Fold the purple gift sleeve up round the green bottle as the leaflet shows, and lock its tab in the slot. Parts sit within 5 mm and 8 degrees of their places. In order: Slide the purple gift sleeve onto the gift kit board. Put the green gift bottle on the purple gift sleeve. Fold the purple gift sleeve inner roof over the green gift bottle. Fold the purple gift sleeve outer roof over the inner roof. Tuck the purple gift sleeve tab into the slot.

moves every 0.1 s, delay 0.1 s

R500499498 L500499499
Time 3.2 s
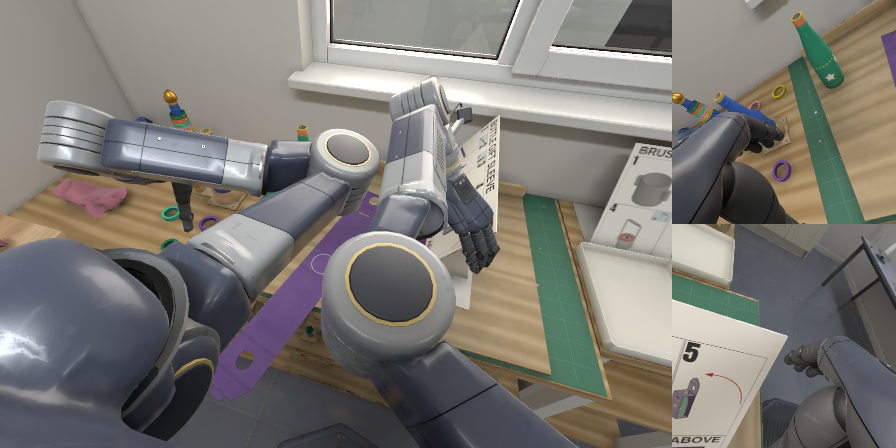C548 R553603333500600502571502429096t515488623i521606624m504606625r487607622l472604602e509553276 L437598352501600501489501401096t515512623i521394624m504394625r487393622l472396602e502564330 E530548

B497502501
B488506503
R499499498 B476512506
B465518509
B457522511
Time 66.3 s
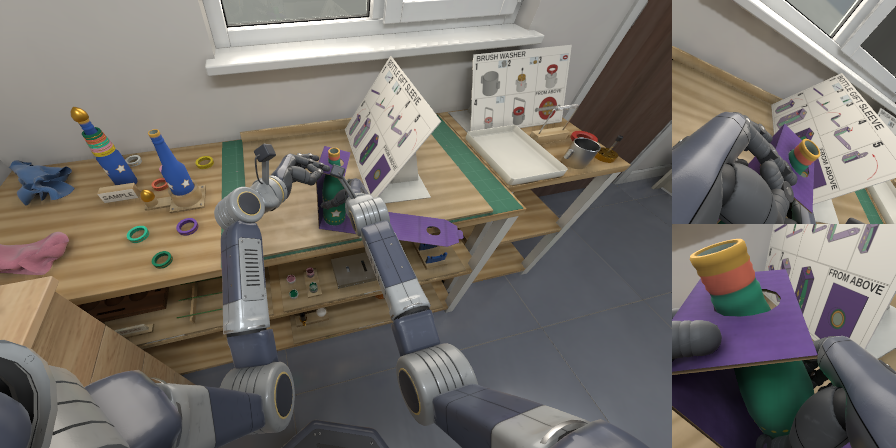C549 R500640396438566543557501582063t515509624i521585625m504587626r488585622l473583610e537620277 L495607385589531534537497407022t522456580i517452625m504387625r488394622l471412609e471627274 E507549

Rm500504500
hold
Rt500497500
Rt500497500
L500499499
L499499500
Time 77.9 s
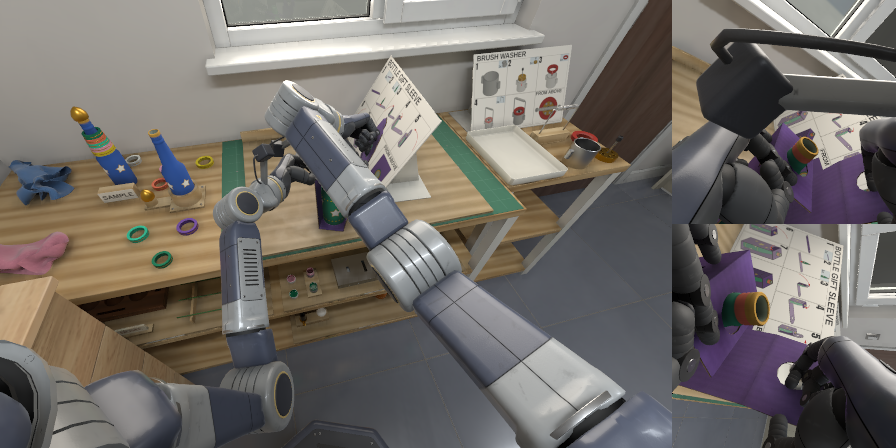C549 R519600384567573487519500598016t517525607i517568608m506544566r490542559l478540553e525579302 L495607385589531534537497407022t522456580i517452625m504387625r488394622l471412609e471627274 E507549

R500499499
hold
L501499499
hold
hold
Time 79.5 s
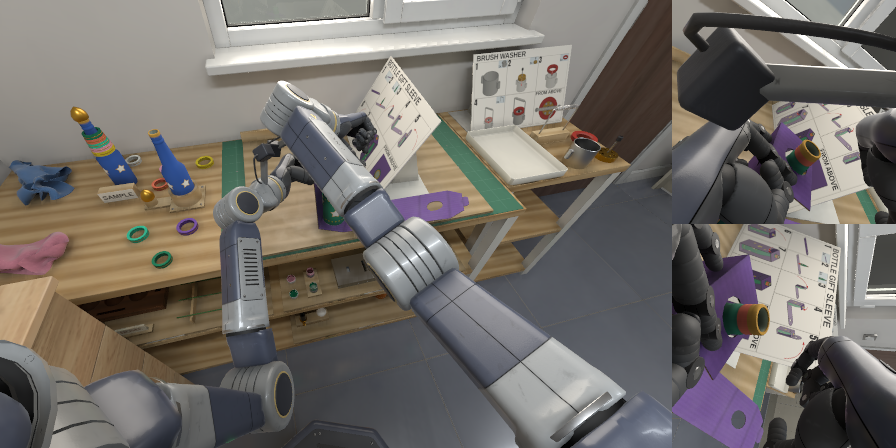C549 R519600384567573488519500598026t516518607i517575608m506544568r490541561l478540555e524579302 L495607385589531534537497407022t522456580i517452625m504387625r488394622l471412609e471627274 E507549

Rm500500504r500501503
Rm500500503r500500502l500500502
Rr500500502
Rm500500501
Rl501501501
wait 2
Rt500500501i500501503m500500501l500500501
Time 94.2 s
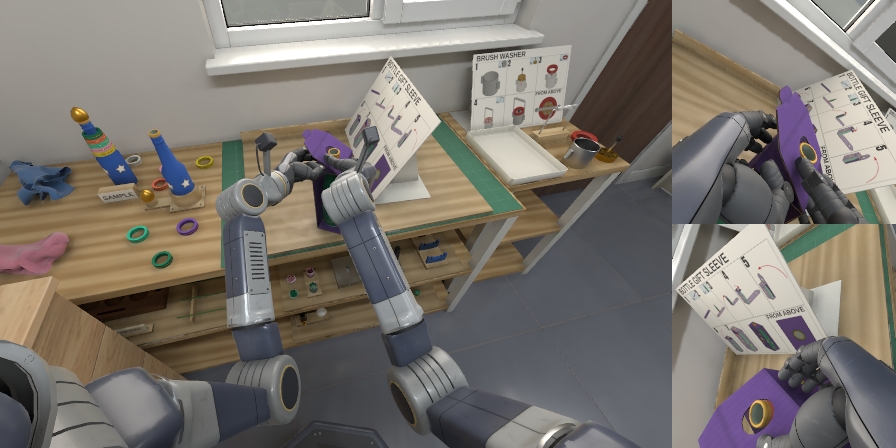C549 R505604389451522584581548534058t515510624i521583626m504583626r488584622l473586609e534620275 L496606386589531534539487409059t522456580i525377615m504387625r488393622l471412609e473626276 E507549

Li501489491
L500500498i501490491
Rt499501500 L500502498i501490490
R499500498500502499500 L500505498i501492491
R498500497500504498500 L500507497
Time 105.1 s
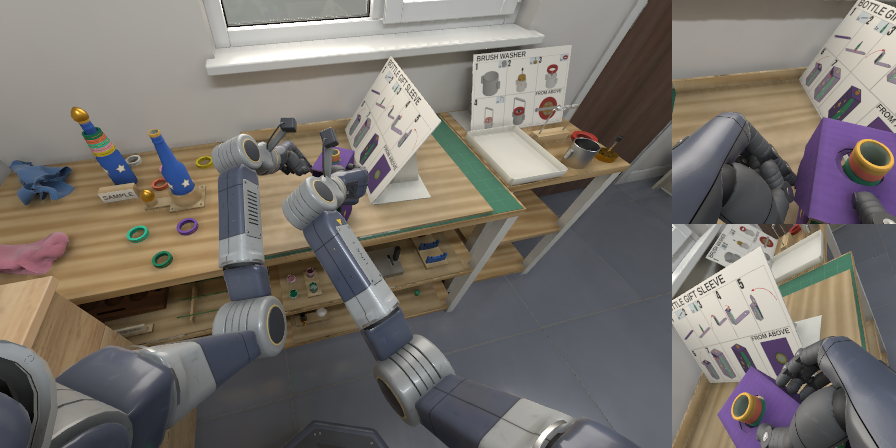C549 R504608386473538588595526518041t519518624i521574625m504574625r488573622l473575609e529617278 L486620398564576514521500402000t522456580i517452625m506456574r490460566l478461560e467616296 E507549

L500502499502500491500
Ri500499500 L500500498503500486500
L499499498504500484500
Rt497502501i500498500 L500498498504500484500
L501498498504500484500
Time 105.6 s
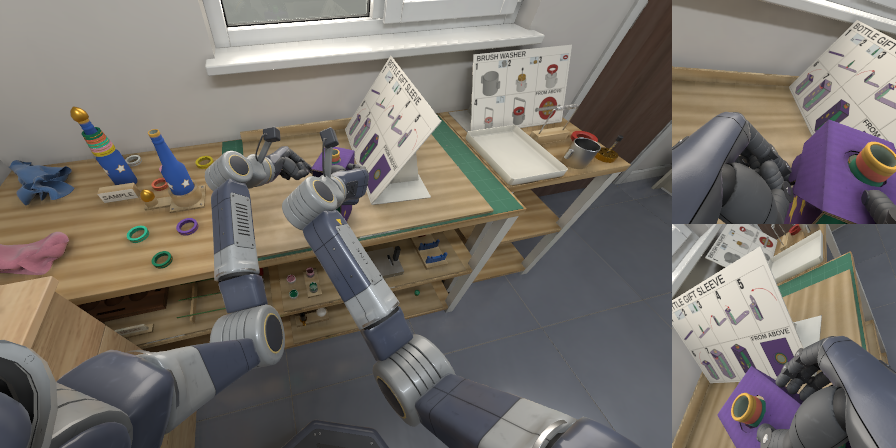C549 R504608386473538588595526518041t518518624i521574625m504574625r488573622l473575609e529617278 L486620398580558517521500402000t521456580i517451625m506456574r490460566l478461560e466620292 E507549

L501497498504500483500i500502499
L502498498504500483500
Ri500499499 L502497498504500484500i501503499
Ri500500499 L502496499504500484500
Rt496500499 L502495499504500484500i500501500
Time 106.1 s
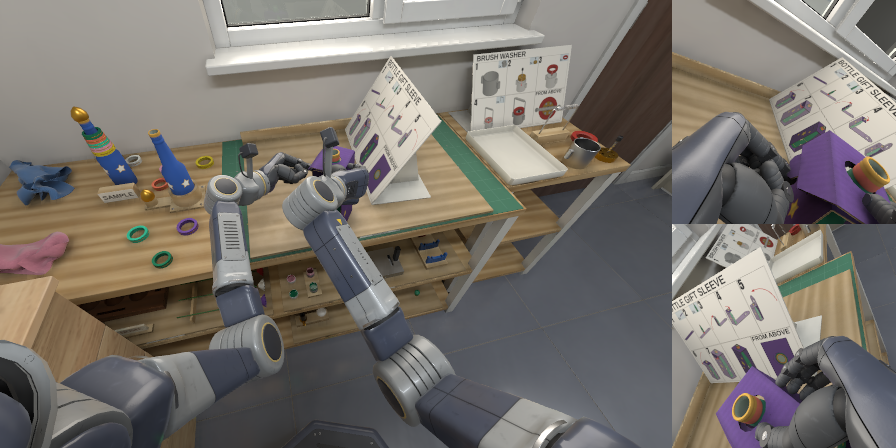C549 R504607386472538588595526518041t520518625i521574625m504574625r488573622l473575609e529617278 L487618398594529521522500402000t521456580i517450625m506456574r490460566l478461560e466622289 E507549

L501494499503500487500i500502499
Rt494500499i500498500m500499500 L501494499502501490500i500504499
Rt493499500m500498501 L501494499502501492500
L501493499502500494500i500503499
Rt494500500 L503492499i501505498
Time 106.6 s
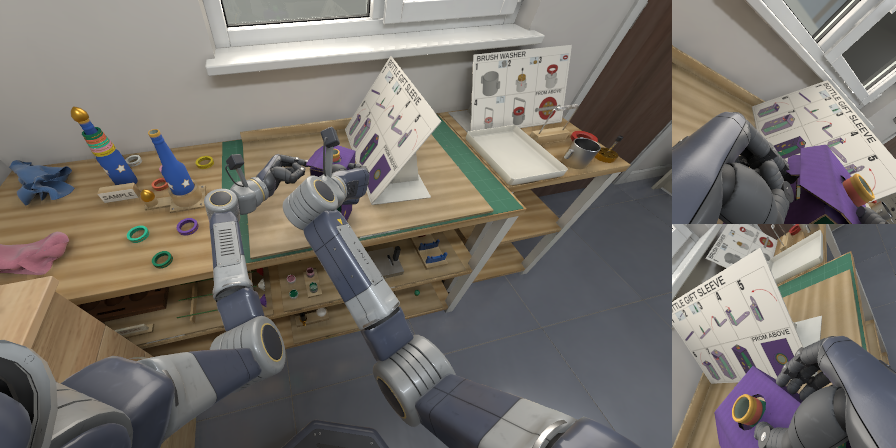C549 R504607386473538588595526518041t521518624i521573625m504574626r488573622l473575609e529617278 L485615398597509522522500402000t521456580i517449625m506456574r490460566l478461560e466622288 E507549

Rm499498499 L506492498
Rm499499499 L505492498i501506498
L501494498
L498500499500500501500
Ri500501501m501501500 L494506501499500504500i500501500
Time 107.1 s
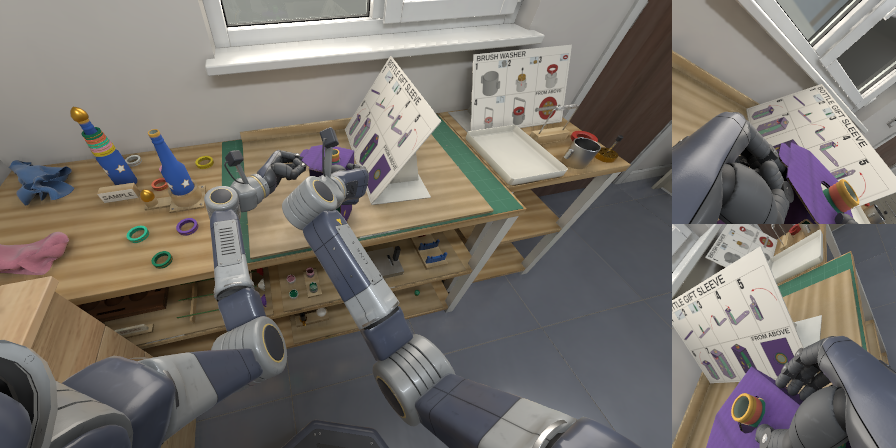C549 R504608387473538588595526518041t519517624i521572625m503573625r488573622l473575609e529617278 L486612398597509521522500402000t521456580i518456623m506456574r490460566l478461560e467622288 E507549

Rt496501500m501502500 L491506503498500508500i500499500
Rt496500500m501501500 L488503504498500512500i500498501
Rt495500500 L487499504497500516500
L487496504496500518500
L487491504496500518500i499498501e496488517
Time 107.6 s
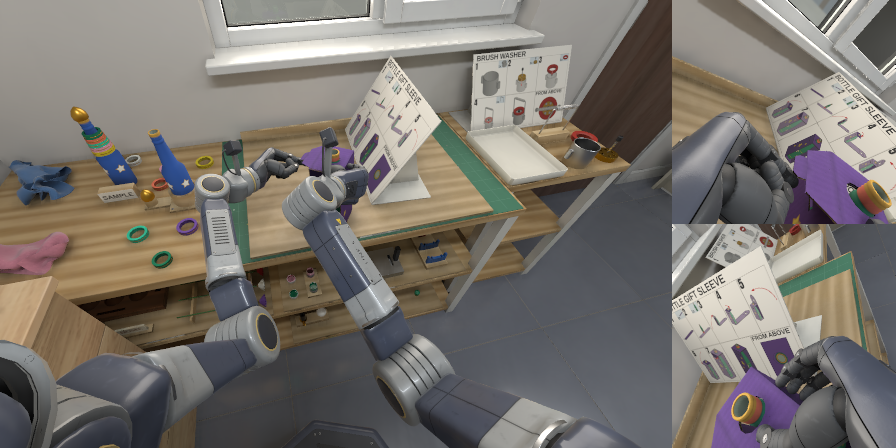C549 R504608387473538588595526518042t518517624i521574626m504574625r488573622l473575609e529616278 L480614401592533520521500402000t521456580i518454624m506456574r490460566l478461560e463619293 E507549

Rt495500500 L488486504496500518500i499498501
L493483502496500518500
Rt495500500 L496482501496500518500
L501481500496500518500
Rt495500500 L505482499496500517500
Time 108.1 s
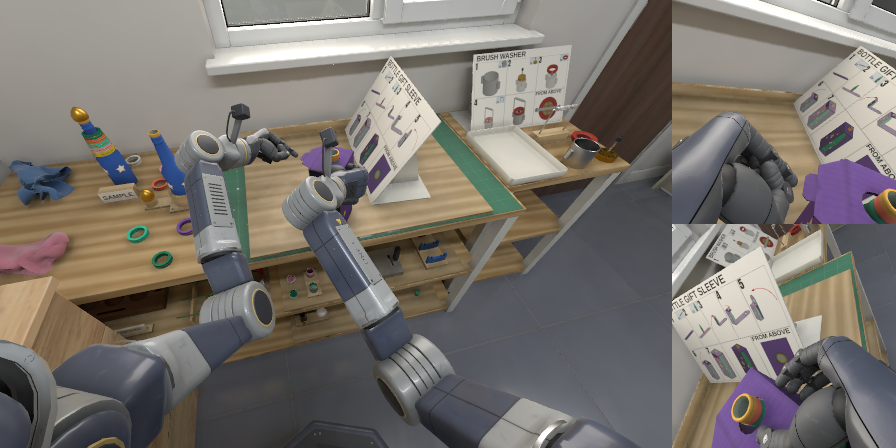C549 R504608387473538588595526518043t518516625i521574626m504574625r488573622l473575609e529617278 L475607402575564517521500402000t521456580i517454624m506456574r490460566l478461560e462612302 E507549

L508485498497500515500
L508490497497500512500
L505495497498501507500
Rt495500500
hold
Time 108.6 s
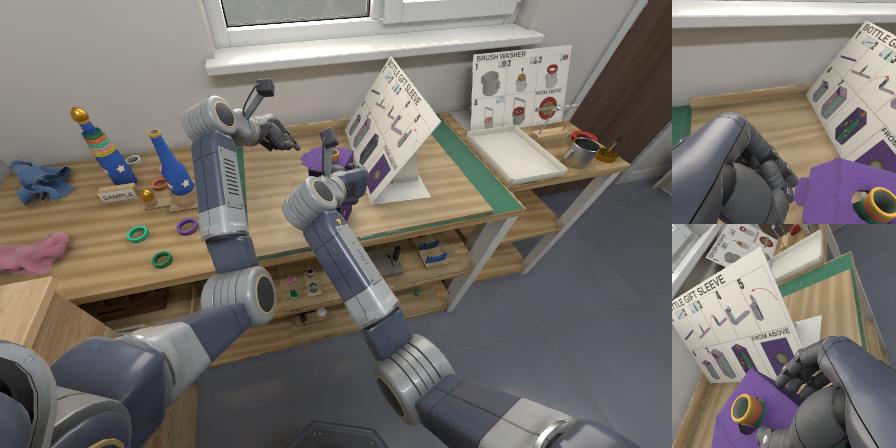C549 R504608387473538588595526518043t518516625i521574626m504574625r488573622l473575609e529617278 L477603401563577513521500402000t521456580i517454624m506456574r490460566l478461560e463609305 E507549

hold
L500500498501500497500
Rt495500500 L498502497502500494500
L496504495503500490500
L494505493503500486500
L494508492503500484500
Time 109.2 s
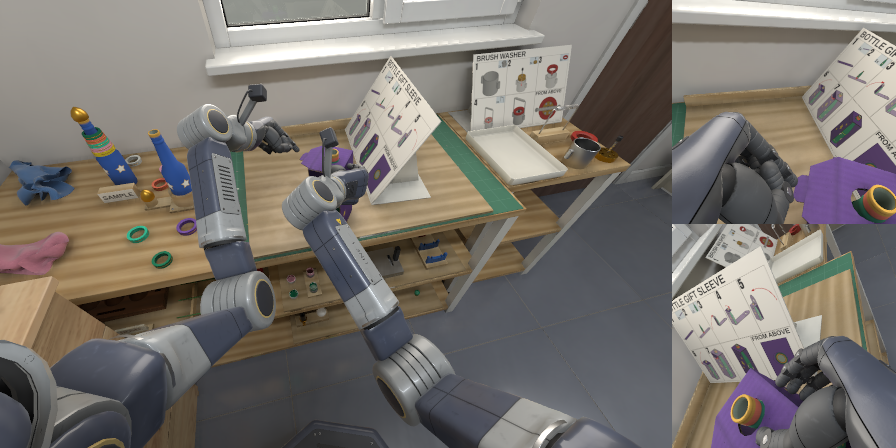C549 R504608387473538588595526518044t518515625i521574626m504574625r488573622l473575609e529617278 L476605400571568515521500402000t521456580i517454624m506456574r490460566l478461560e462612302 E507549

Rt495500500 L495509492504500483500
L496509491504500483500
L498510491504500482500
L499512491504500482500
Rt495500500 L500513490504500483500
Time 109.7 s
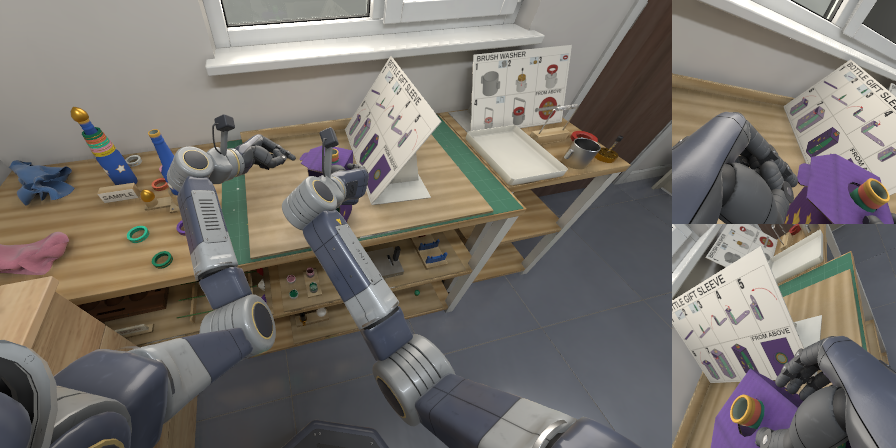C549 R504608387473538588595526518044t518515625i521574626m504574625r488573622l473575609e529617278 L474609396590540519521500402000t521456580i517454624m506456574r490460566l478461560e462620293 E507549

L501512490504500483500
L503512491504500483500
L506511492506500485500
L510510493507501488500
L514508495507501492500
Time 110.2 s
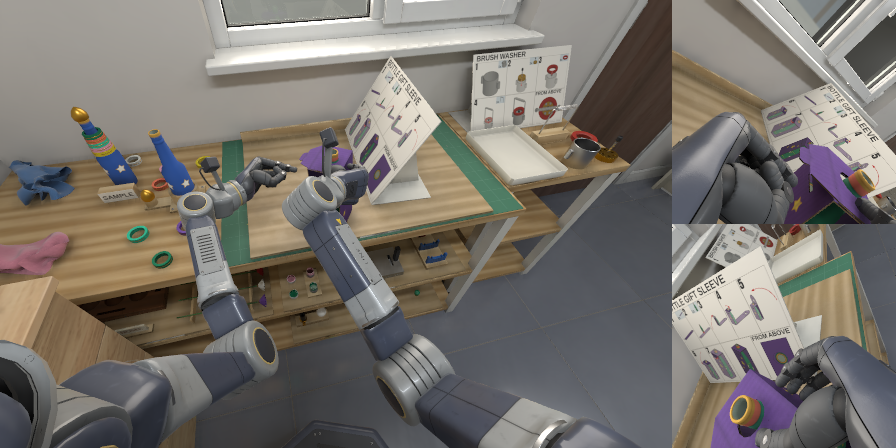C549 R504608387473538588595526518045t518514626i521574626m504574625r488573622l473575609e529617278 L476615392597510521521503402000t521456580i517454624m506456574r490460566l478461560e464625285 E507549

L517506496507500495500
L516503496505500496500
L514501497503500497500
L511501498501500498500
L508500498
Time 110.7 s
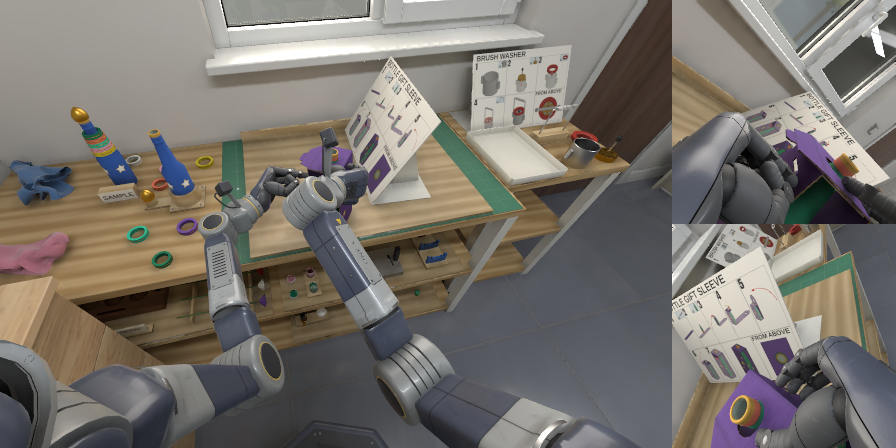C549 R504608387473538588595526518045t517514626i521574626m504574625r488573622l473575609e529616278 L484617390598499521521510403000t521456580i517454624m506456574r490460566l478461560e467626281 E507549

L507499498
L505499498i500498501
L503499499499500499500
hold
L501499499500500500500
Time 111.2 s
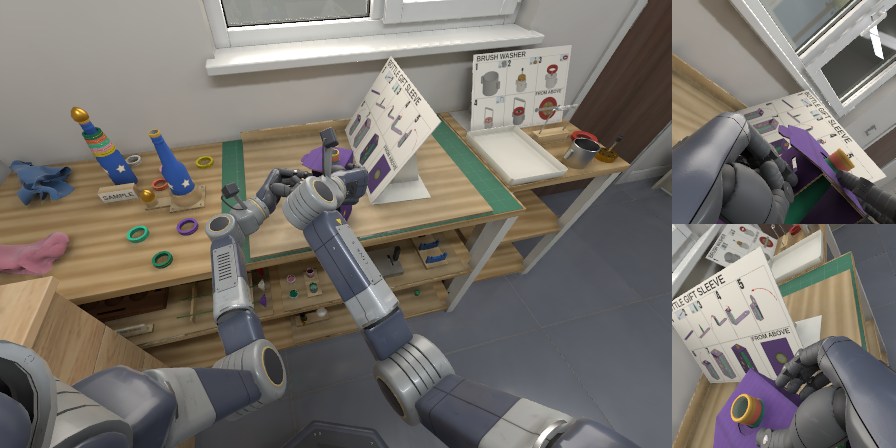C549 R504608387473538588595526518044t517515626i521574626m504574625r488573622l473575609e529617278 L486617390598498521521508403000t521456580i517452624m506456574r490460566l478461560e467626280 E507549

Li499499500
Rt497501499i500505500m500504500r500506500l500506500
Rt497494499i500511500m500511500r500512500l500512500
R499500500500501499500t497492498m500510500 Li499497501
R497500501t496491499
R496499501500501500500t496494499
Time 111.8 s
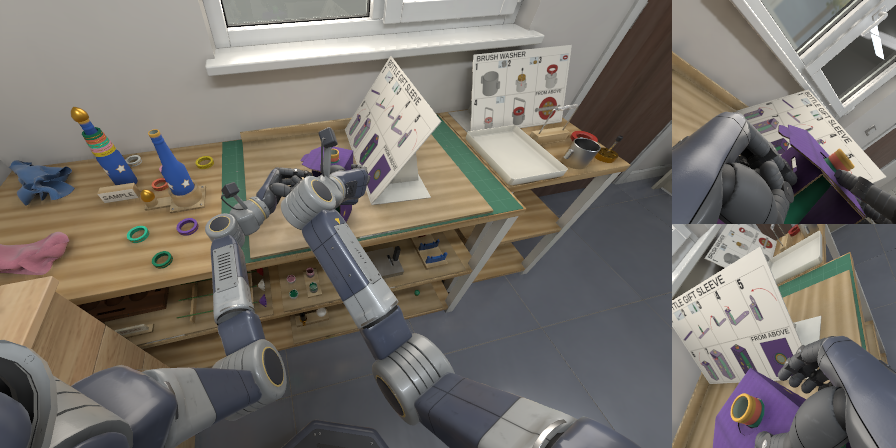C549 R503608387474539588595525517061t516508624i521584626m504585625r488585622l473587609e528616278 L486617390598498521521508403000t521456580i517449625m506456574r490460566l478461560e467626280 E507549

R497498501t496496499
R498498501t497498499 Li500501500
R498499501t497500500 Li500502500
R498500501t498501500 Li500502499
R499501500 Li500503499
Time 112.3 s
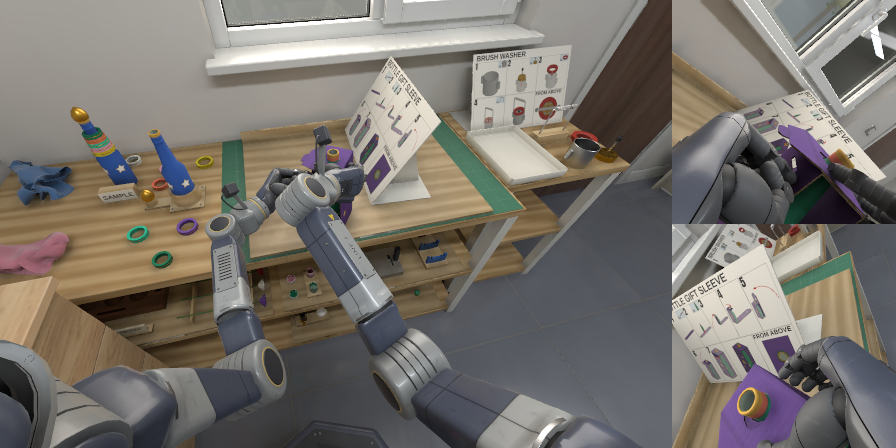C549 R502608388474538589595526517064t514506624i521584626m504585625r488585622l473587609e527614279 L486617390598498521521508403000t521456580i517450625m506456574r490460566l478461560e467626280 E507549

R500502499t499502501 Li500503499
R500502499t499502501
R500502500t499503501
Rt498503500
Rt499504500i500499500m500499500r500496500l500498500 L501500499
Rt499508500i500497500m500498500r500494500l500494500 Li500502499
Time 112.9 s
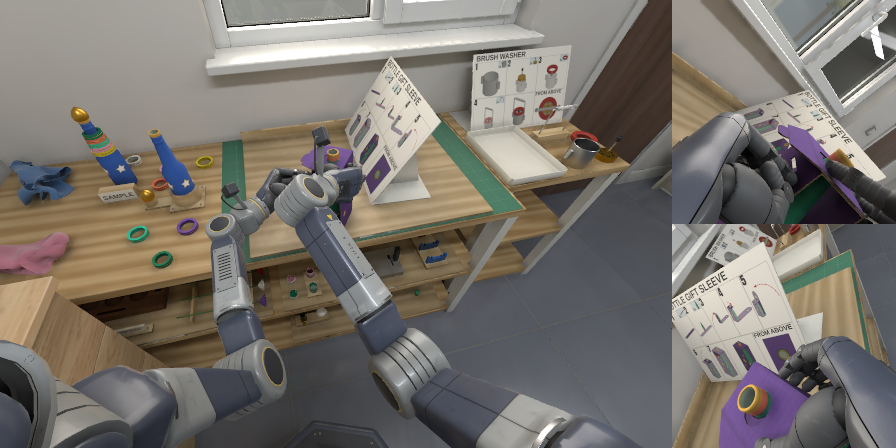C549 R501608388474538589595526517063t516507624i521585626m504585625r488585622l473587609e527614279 L486617390598498521521508403000t521456580i517451625m506456574r490460566l478461560e467626280 E507549

hold
Rt499508500i500497500m500498500r500499499 L500499499
R501501499t498507500i500497500m500497500r500499499l500499500 L497498498499500502500i500499500
Rt498505500l500499500 L493497498496500505500i500499500
Rt497503500l500498500 L486495498494500509500i500501500
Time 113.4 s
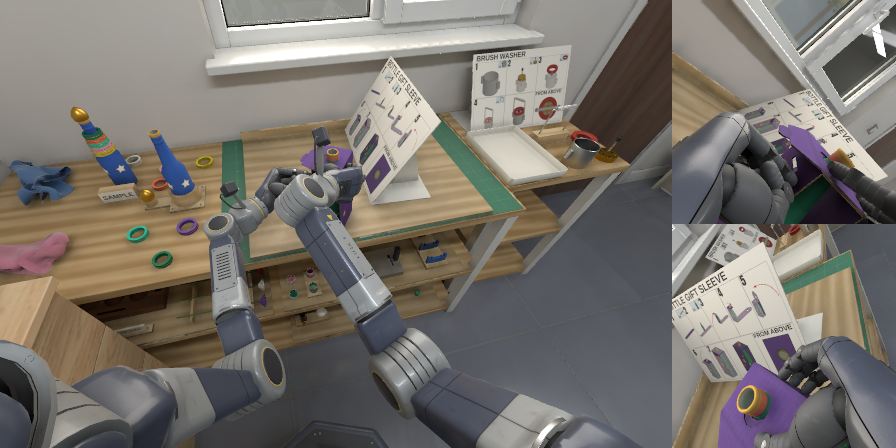C549 R501608388474538589595526517057t518511625i521582626m504583625r488581621l473581609e527614279 L484617390598502521521506402000t521456580i517452624m506456574r490460566l478461560e466626280 E507549

L481492499492500512500i500501500
Rt497502500 L480489501493500514500i500501500
Rt497501500i500499500 L482487503494500516500
L486484506495500518500
L490482509496500518500
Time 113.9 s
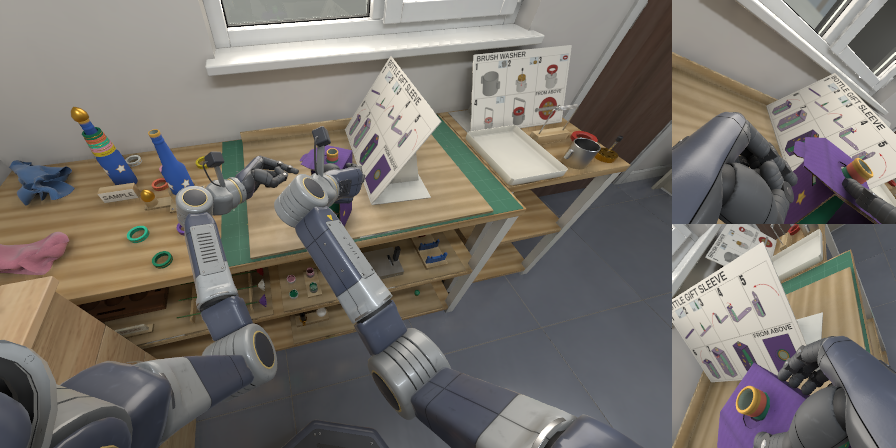C549 R501608388474538589595526517057t518510625i521582626m504582625r488581621l473579609e527614279 L475612391593531519520500402000t521456580i517452624m506456574r490460566l478461560e462623288 E507549

L496481512496500518500
L501482513496500518500
Rt497501500 L505484513496500518500
L506486512497500516500
L506489509498500512500
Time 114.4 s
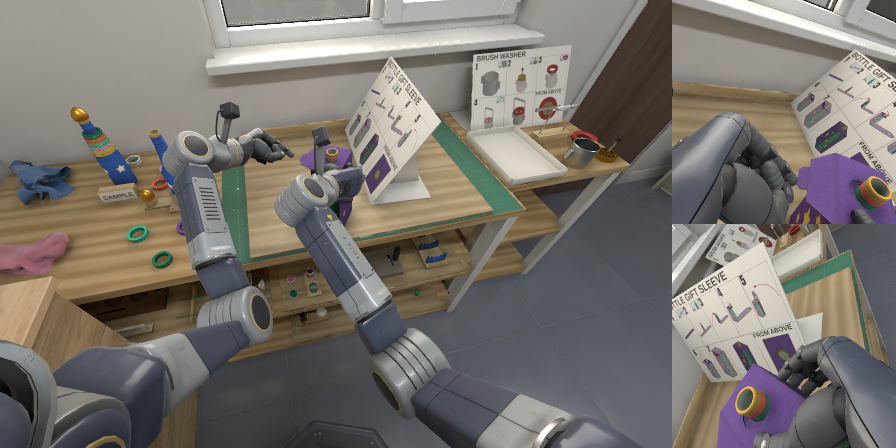C549 R501608388474538589595526517057t518510625i521582626m504582625r488581621l473579609e527614279 L474604398578561516520500402000t521456580i517452624m506456574r490460566l478461560e461614301 E507549

L505494505499500508500
Rt497501499 L503496501
Ri500500499 L502498499500500501500
hold
hold
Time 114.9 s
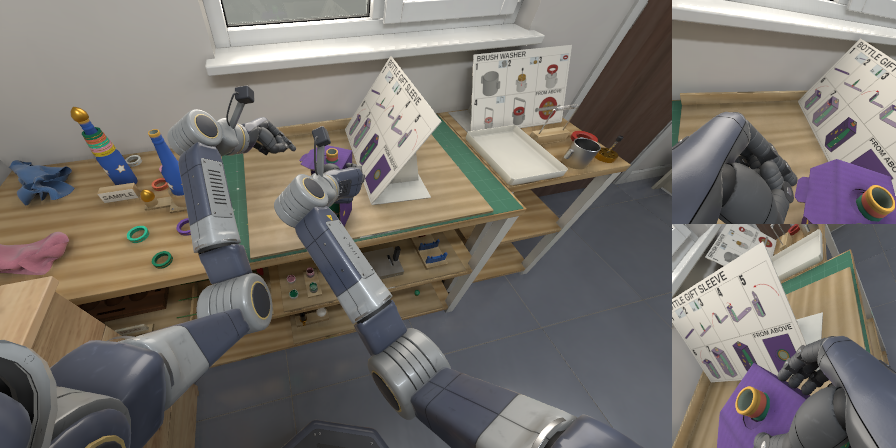C549 R501608388474538589595526517057t518510624i521582625m504582625r488581621l473579609e527614279 L475603400573567515520500402000t521456580i517452624m506456574r490460566l478461560e461611303 E507549

L503500500500500501500
Ri500500501 L505500500500500502500
R503500498 L508500500499500503500
L509501500499499504500
R503501498 L508501500500499504500
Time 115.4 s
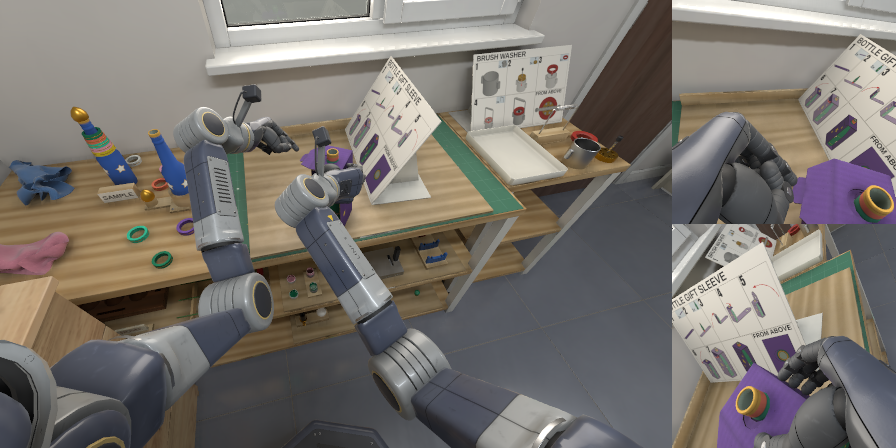C549 R502608388474538589595526517057t518510624i521582626m504582625r488581621l473579609e527615279 L477604400570570515521500402000t521456580i517452624m506456574r490460566l478461560e462611303 E507549

L507502500500500503500
L507506498499500502500
R501500499 L508510497499500502500
L509514496500500502500
L510515496500500502500
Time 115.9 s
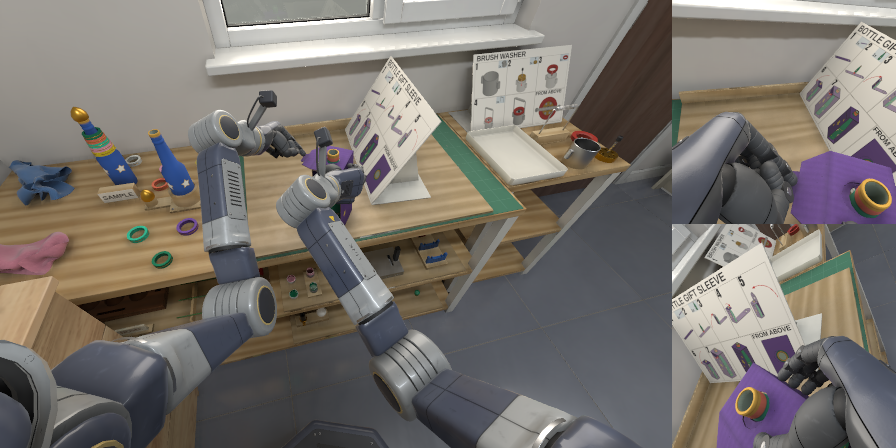C549 R502608388474538589595526517057t518510624i521582626m504582625r488581621l473579609e527615279 L481608400566573515521500402000t521456580i517452624m506456574r490460566l478461560e463613301 E507549

Rl500499500 L510514496499500503500i500502500
L510513496
L508513496500500502500i500501500
L506512497500500502500i500498501
L504511498
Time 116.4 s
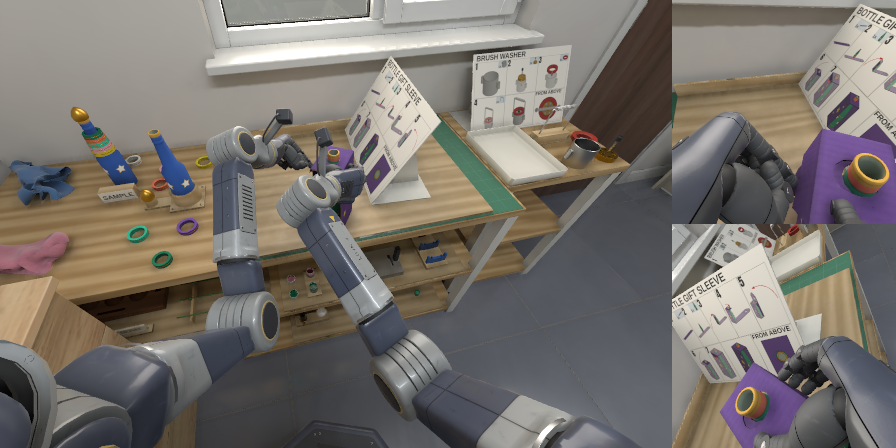C549 R502608388474538589595526517057t518510624i521582626m504582625r488581621l473579609e527615279 L485616399563576514521500402000t521456580i517453624m506456574r490460566l478461560e465616297 E507549

L503511498
L502508499
L501506499500500498500i499499500
L500503499502500492500e502503496
L499501499503500487500
